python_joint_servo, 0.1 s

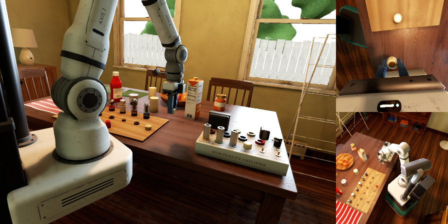R joints -4 12 131 1 37 69, 434 28 143, 0 1 -100, 91 41 0, 29. Torso joints 437. Base. Camera -117 -536 400, 65 69 -32, 74 -67 6
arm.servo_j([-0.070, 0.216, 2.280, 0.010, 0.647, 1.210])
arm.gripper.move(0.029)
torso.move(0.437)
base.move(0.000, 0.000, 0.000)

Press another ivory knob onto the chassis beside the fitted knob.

arm.servo_j([0.054, 0.261, 2.213, -0.004, 0.667, 1.097])
arm.gripper.move(0.001)
